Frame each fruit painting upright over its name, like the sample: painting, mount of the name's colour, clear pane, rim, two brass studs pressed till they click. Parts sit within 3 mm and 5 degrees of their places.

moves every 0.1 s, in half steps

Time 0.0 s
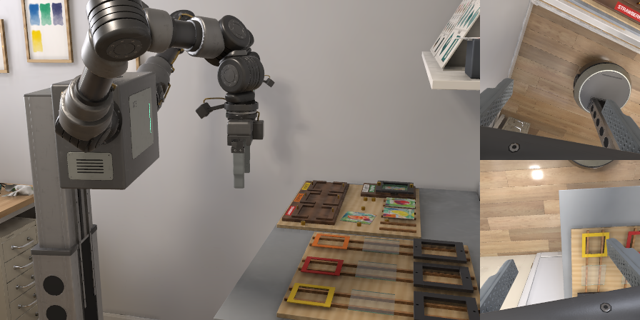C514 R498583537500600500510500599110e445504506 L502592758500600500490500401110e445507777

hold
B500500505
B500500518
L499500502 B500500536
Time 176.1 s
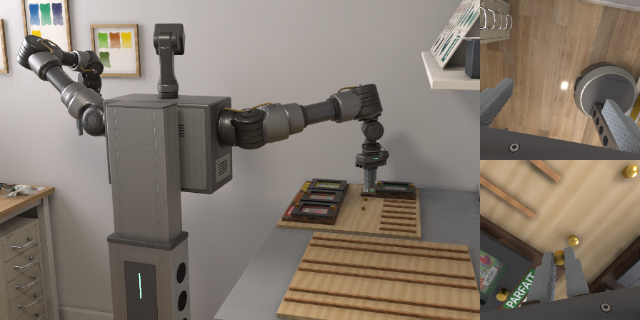C514 R613651751500600500416500446013e593564696 L349611805500600500594500466110e316527754

R434486590
R431500592
R434502587
R448510568
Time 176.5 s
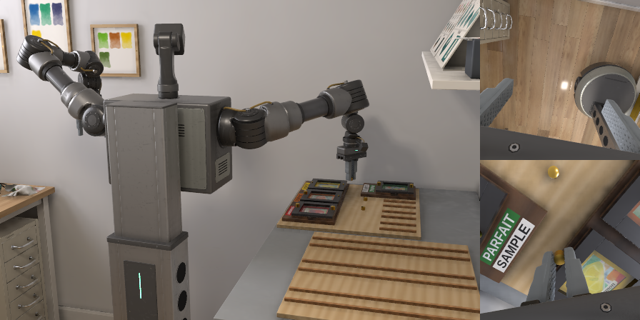C514 R598649770500600500416500446013e586564713 L349611805500600500594500466110e316527754

R465514545
R481510524
hold
hold
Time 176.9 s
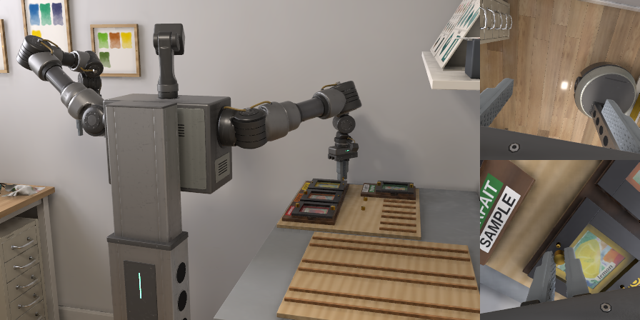C514 R593651776500600500416500446013e582565718 L348612805500600500594500466110e316527754

R501500498
R501500498
R505506496
R508512493
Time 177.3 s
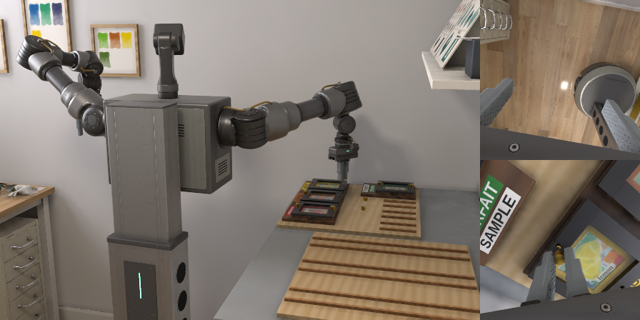C514 R594652776500600500416500446013e583566718 L348611805500600500594500466110e316527754

R506514494
R502510496
R500508500
R500506500
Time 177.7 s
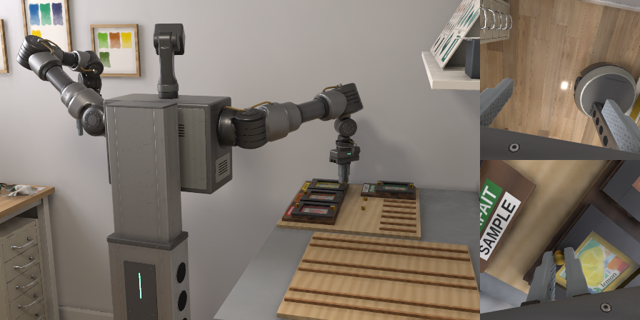C514 R594654775500600500416500446013e583567718 L349611805500600500594500466110e316527754

R500506500
R500506500
hold
R501502498
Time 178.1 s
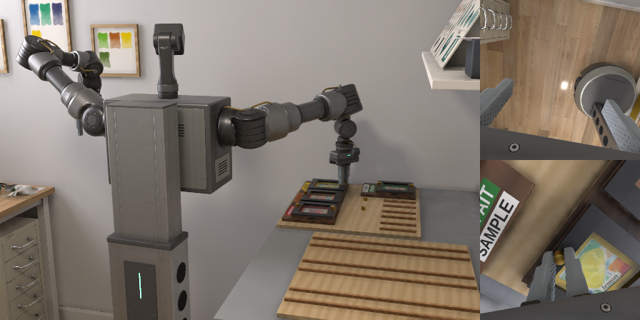C514 R594655775500600500416500446013e583568718 L348611805500600500594500466110e316527754

hold
hold
R501500498498500499510
R500500500498500499508
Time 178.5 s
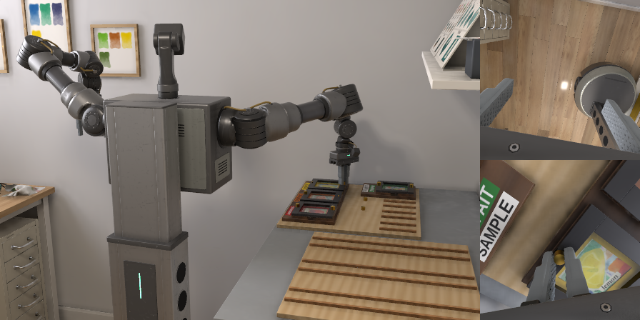C514 R594655775500600500416500445013e583568718 L348611805500600500594500466110e316527754

hold
R500500500
R500496500
R500484500e499484497
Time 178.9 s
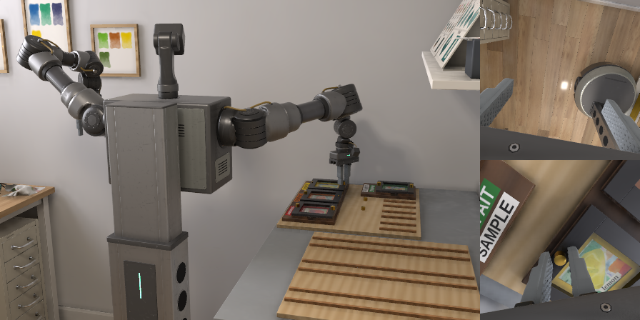C514 R594655775500600499416500446021e583568718 L349611805500600500594500466110e316527754

R500472500
hold
hold
hold
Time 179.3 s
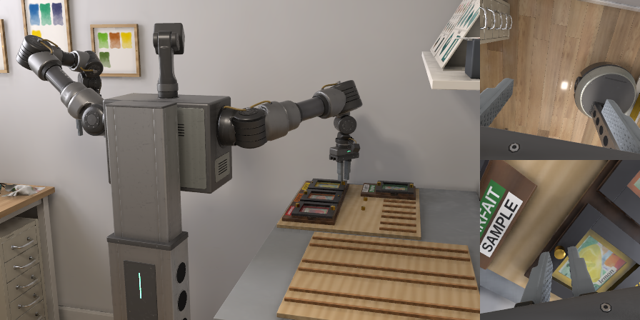C514 R594651775500600499416500445021e583565718 L348612805500600500594500466110e316527754

R502502501500500500479
hold
hold
hold
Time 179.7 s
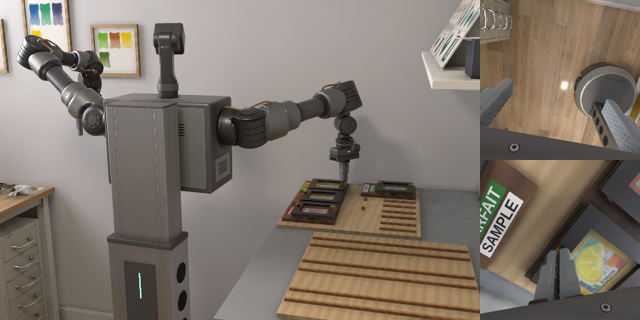C514 R595652775500600499416500446000e583565718 L349611805500600500594500466110e316527754

hold
hold
R500504500
R500510500
R500516500
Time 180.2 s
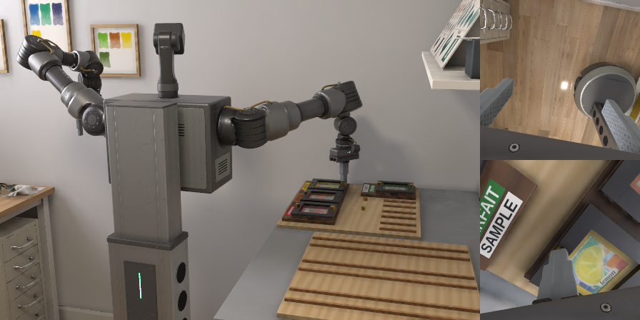C514 R595653775500600500416500446000e583566718 L349611805500600500594500466110e316527754

R500520500
R501526498
R501532498
R501534498
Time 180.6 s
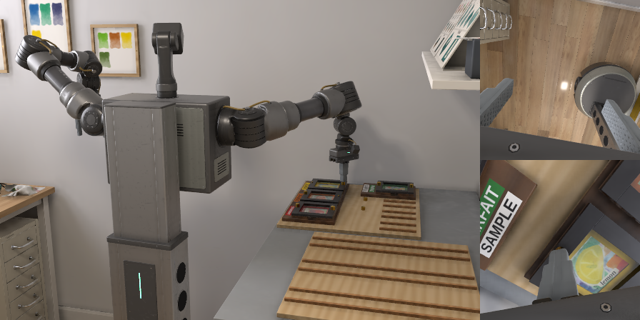C514 R594653775501600500416501446000e583566718 L348611804500600500594500466110e316527754

R501534498
hold
hold
R501512498
R504492493498498504524
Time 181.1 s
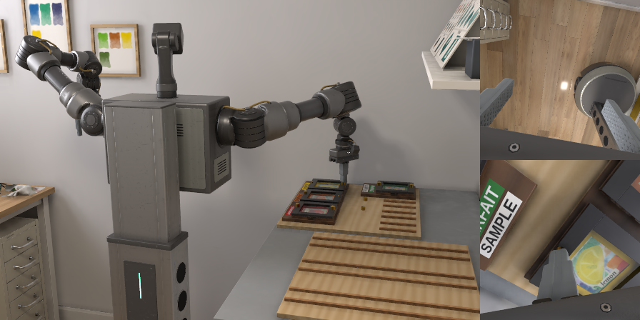C514 R594653775501600500416501446000e583566718 L348612805500600500594500466110e316527754

R517480468499498502500
R531472437500496500500
R540480415
R547492407500496500500e539492414
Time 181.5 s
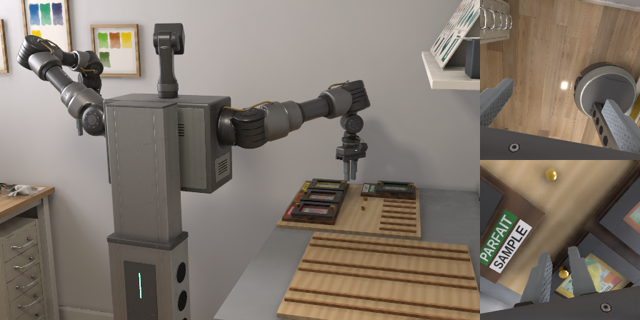C514 R600649764500600500417500444024e589564707 L348611805500600500594500466110e316527754

R549506411500494500500e534498414
R544514421e527504424
R529526445499496502500
R515534467
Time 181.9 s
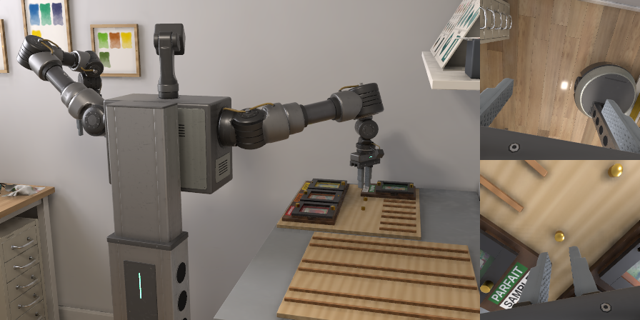C514 R609651748500600500419500441024e594565691 L349611805500600500594500466110e316527754

R507524488
hold
hold
hold
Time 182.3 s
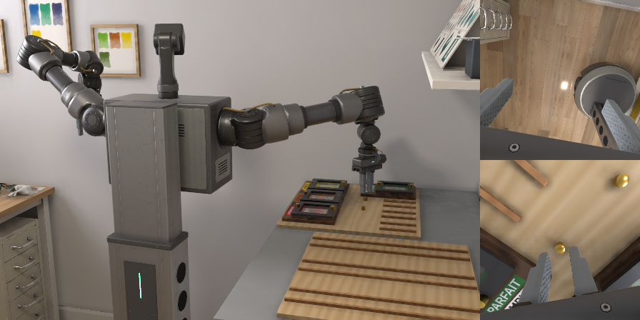C514 R610655746500600500420499440024e595566690 L349611805500600500594500466110e316527754

R499512502
R501528503
R501536503
R499532502
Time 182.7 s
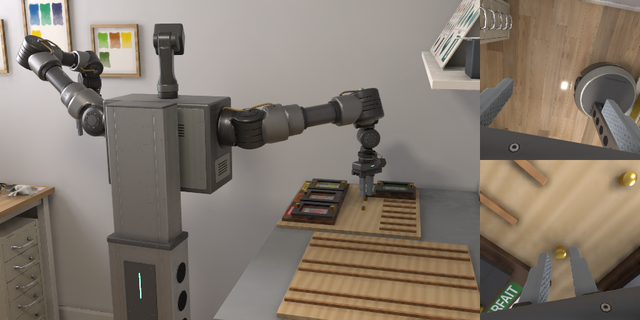C514 R610660746500600500420499441024e595569692 L349611805500600500594500466110e316527754

R500520500
R500508500
hold
hold
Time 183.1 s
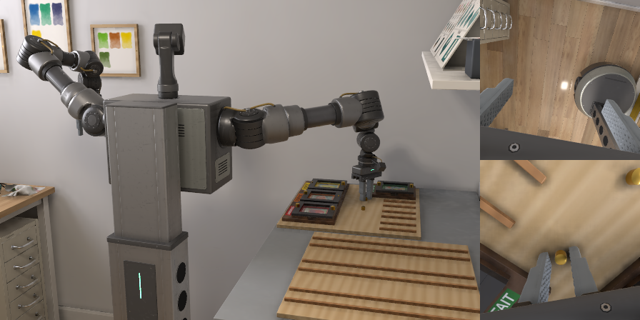C514 R610662746500600500420500441024e595570692 L349611805500600500594500466110e316527754

R500500500501500498476
hold
R500500500500500500500
hold
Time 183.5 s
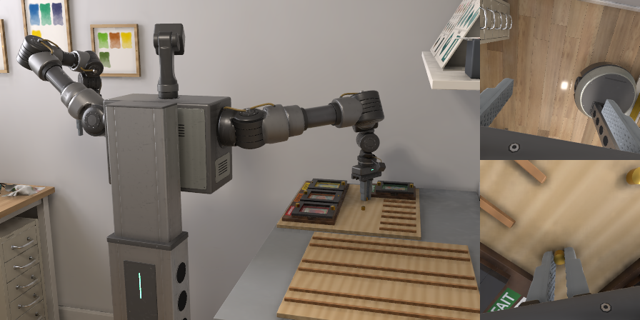C514 R610662747500600500420500441013e595570692 L349611805500600500594500466110e316527754

hold
hold
R499482497
R496460498
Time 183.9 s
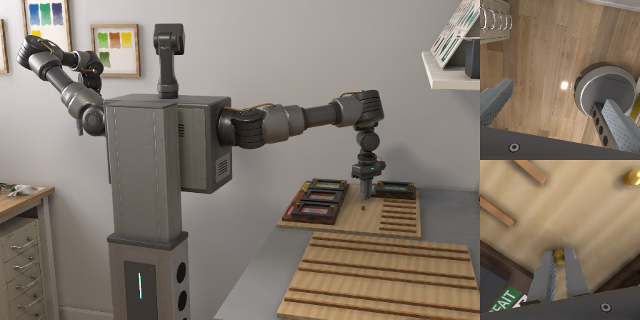C514 R610660746500600500420500440013e595570692 L349611805500600500594500466110e316527754

R480442494
R461438488
R437456482e503478472
R418478479e503482472
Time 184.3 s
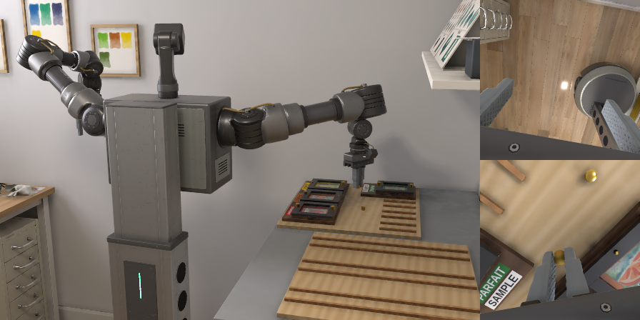C514 R600649744501600500420501440013e596564686 L348611805500600500594500466110e316527754

R413494477
R418500479
R434508483
R458516489
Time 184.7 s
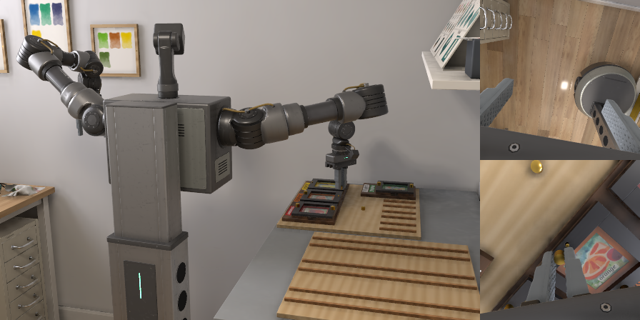C514 R586649740501600500420501440013e596564683 L348611805500600500594500466110e316527754

R479514493
hold
R500500500
hold
R500500500
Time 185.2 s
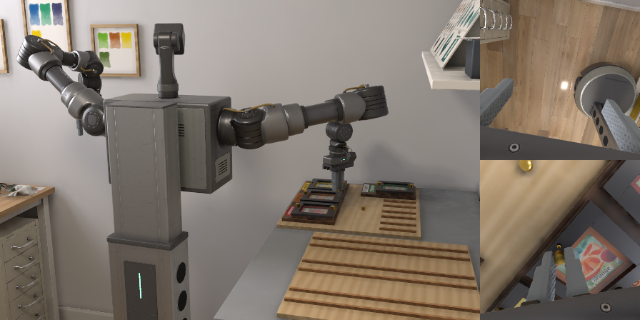C514 R583651739500600500420500440013e596564683 L349611805500600500594500466110e316527754

R505506496
R506512492
R506512494
R502510496
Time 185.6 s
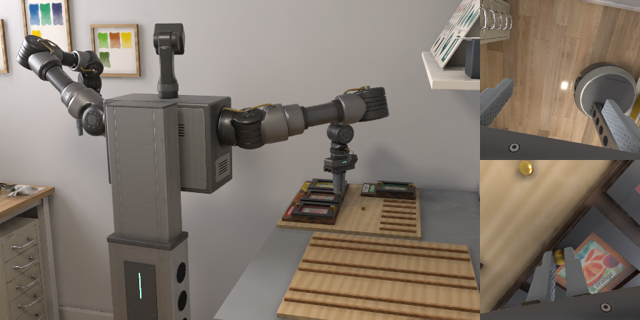C514 R584653738500600500420500441013e597566682 L349611805500600500594500466110e316527754

R500508500
R500508500
R500506500
R500506500
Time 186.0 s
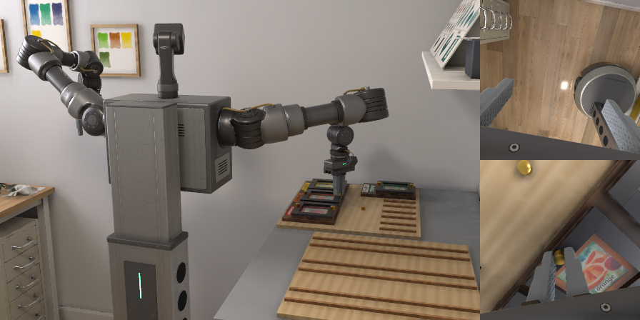C514 R584655738500600500420500440013e597566683 L348611805500600500594500466110e316527754

hold
hold
hold
R500500500500500500510
R500500500500500500508
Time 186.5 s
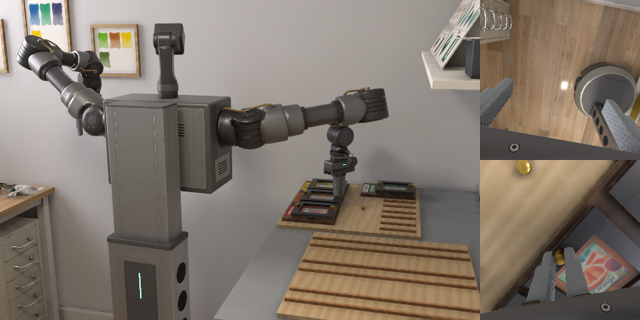C514 R584655738500600500420500440013e597567683 L348611805500600500594500466110e316527754

hold
hold
R500498500
R500484500
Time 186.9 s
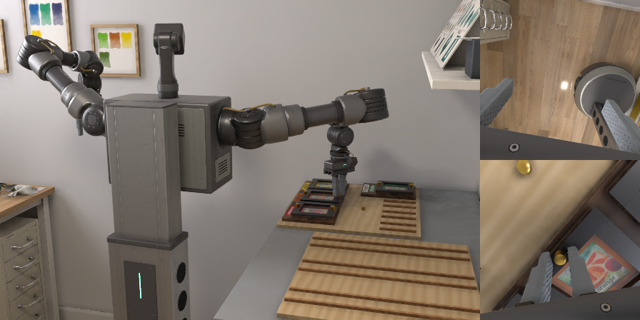C514 R584655738500600500420500441021e597567683 L349611805500600500594500466110e316527754

R500472500
R500480500
R501496498
hold
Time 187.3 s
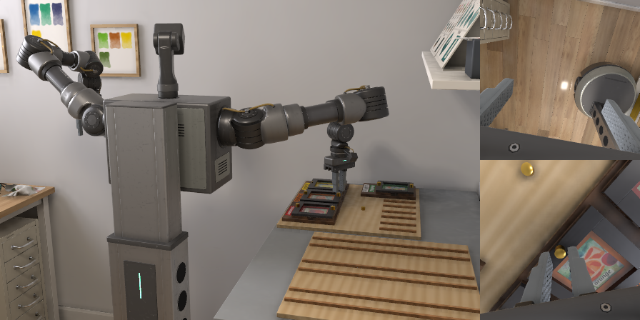C514 R584651738500600500420500440021e597565682 L348611805500600500594500466110e316527754

hold
R500500500500500500479
hold
hold
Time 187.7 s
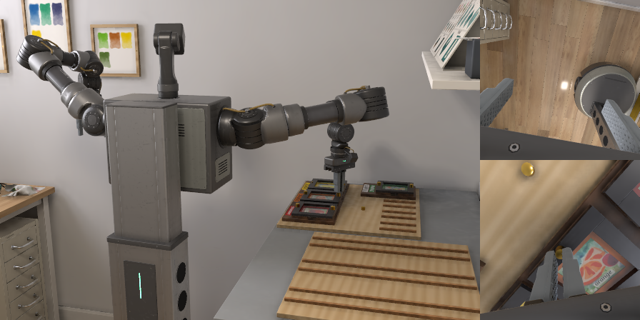C514 R584652738500600500420500440001e597565682 L349611805500600500594500466110e316527754

hold
R500502500
R500508500
R500514500
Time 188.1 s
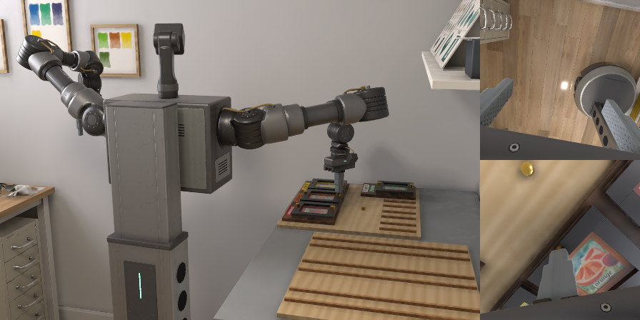C514 R584652738500600500420500440000e597566682 L349611805500600500594500466110e316527754

R500518500
R500522500
R501528498
R501534498
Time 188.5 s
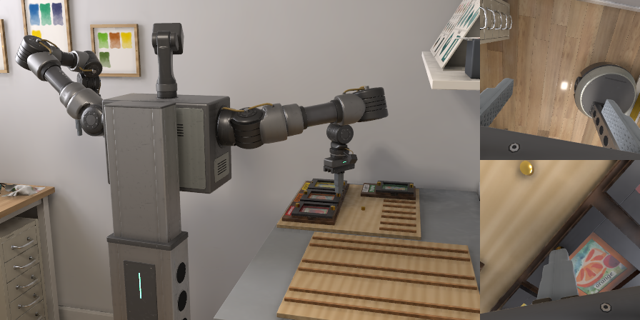C514 R584653738501600500420501441000e597566682 L348612805500600500594500466110e316527754

hold
hold
R500534500
hold
R500528500
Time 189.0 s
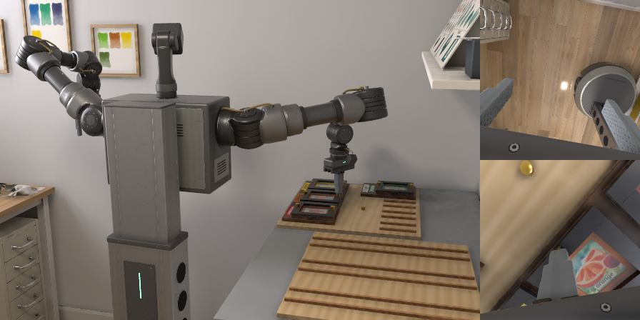C514 R584653738501600500420501441000e597566683 L348612804500600500594500466110e316527754

R501508498
R506486494499500502524
R531476467e505490455
R558476438
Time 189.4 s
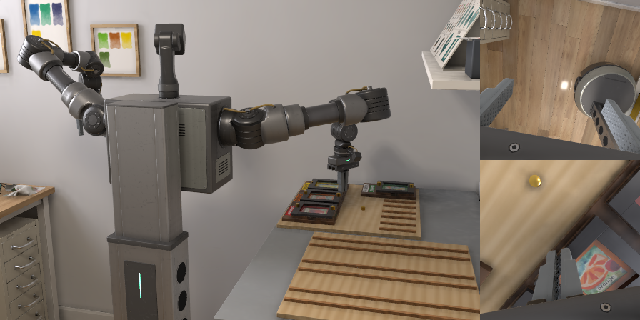C514 R587651736501600500420500440004e597565679 L349612806500600500594500466110e316527754

R572488423
R574504424
R555526448500498500500
R531540471
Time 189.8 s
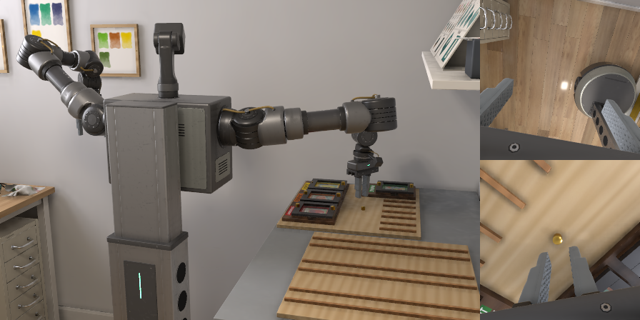C514 R602653720500600500420500440024e598570663 L349611805500600500594500466110e316527754

R512528490
hold
hold
hold
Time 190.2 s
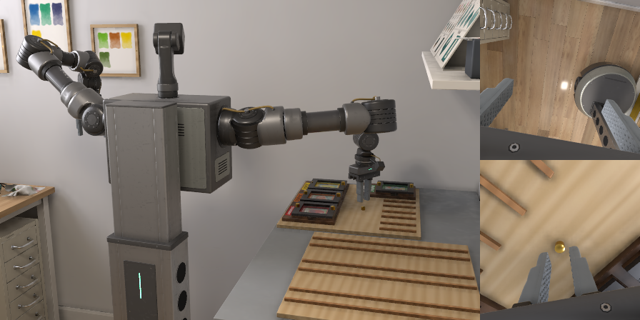C514 R602655720500600500420500440024e599571662 L348611805500600500594500466110e316527754

R500514500
R499528502
R499534502
R500532500
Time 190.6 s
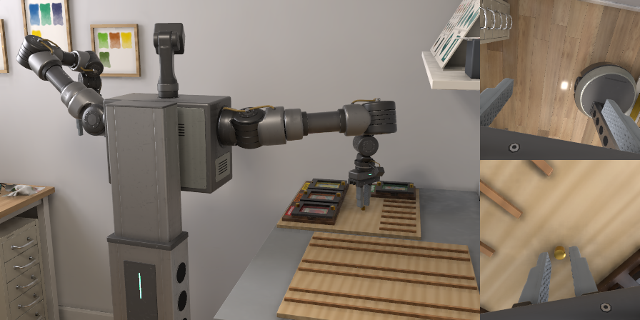C514 R602660720500600500420500440024e599573663 L349611805500600500594500466110e316527754

R500522500
hold
R500502500
R500500500500500500476
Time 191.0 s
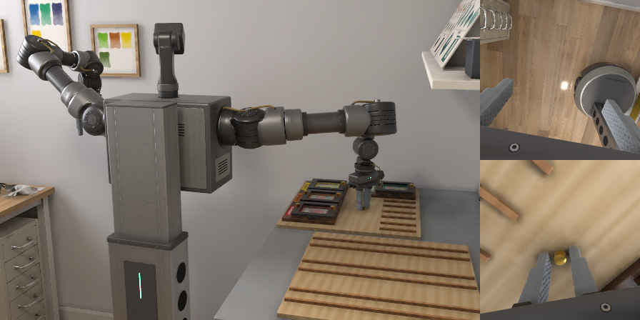C514 R602662720500600500420500440024e599574663 L349611805500600500594500466110e316527754

hold
hold
hold
hold
hold
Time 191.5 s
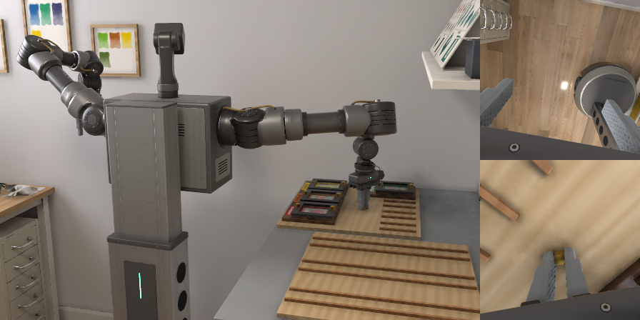C514 R602662720500600500420500440013e599574663 L349611805500600500594500466110e316527754

R497476501
R494450508
R481436531e497466528
R467440557
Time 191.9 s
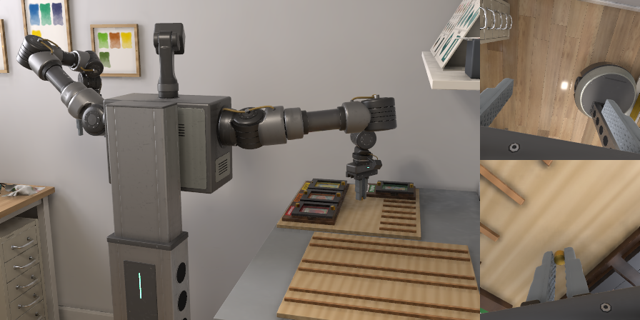C514 R600652724500600500420501440013e599570664 L349611805500600500594500466110e316527754

R453460581
R446486594
R444500597
R444502597
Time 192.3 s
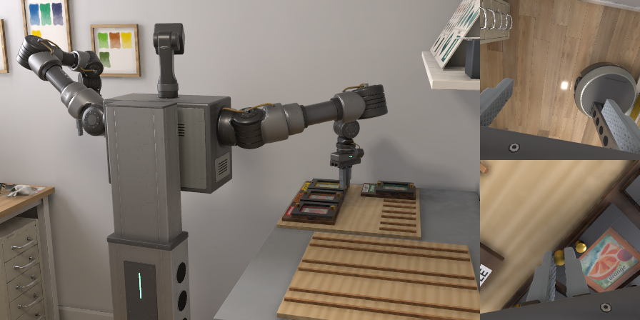C514 R590649742501600499420500440013e596564684 L348612805500600500594500466110e316527754

R444500597e470482600
R444498597
R443498599
R441500598
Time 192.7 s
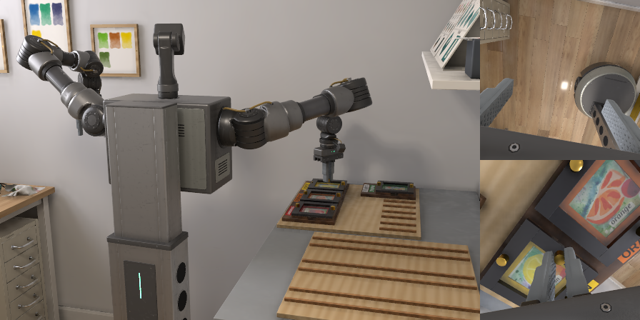C514 R576649765500600499420500440013e588561706 L348611805500600500594500466110e316527754

R445502595
R448502590
R457508572
R469514549
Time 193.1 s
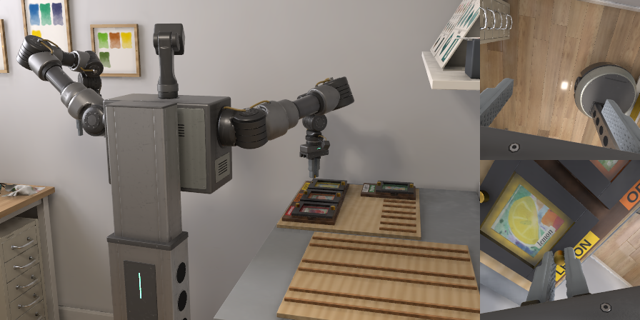C514 R566650783500600499420500440013e577562725 L348612805500600500594500466110e316527754

R485510524
hold
hold
hold
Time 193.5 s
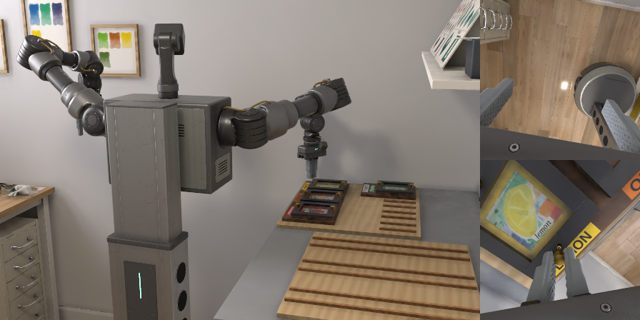C514 R565651784500600500420500440013e575563727 L349611805500600500594500466110e316527754

R504506497
R506512494
R506512492
R505510496e501496498
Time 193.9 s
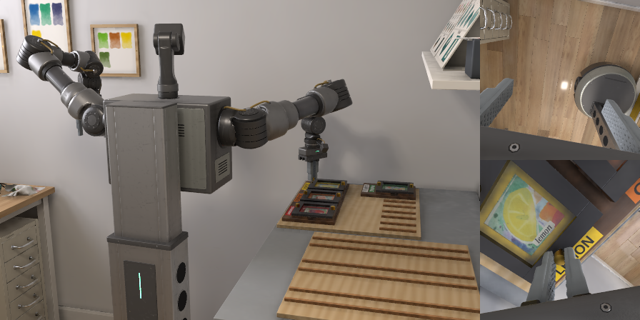C514 R566653783500600500420500440013e576565727 L349611805500600500594500466110e316527754

R501508498e499500502
R497506501e500502500
R498506499
R500506500
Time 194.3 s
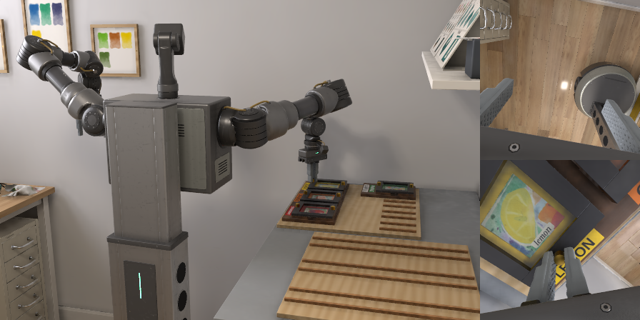C514 R566655783500600500420500440013e576565727 L348612805500600500594500466110e316527754

hold
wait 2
R501500498500500500510
R501500498500500500508
hold
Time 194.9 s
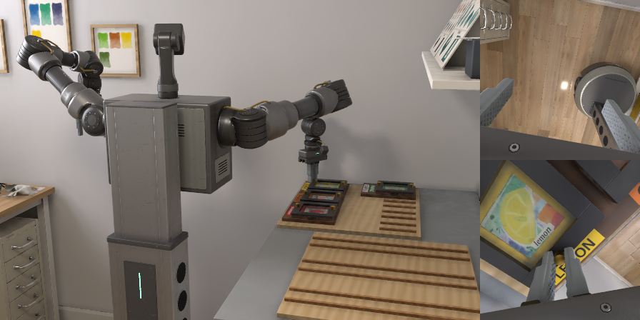C514 R566655783500600500420500440016e576565727 L348611805500600500594500466110e316527754

hold
R500492500
R500478500
R499474502
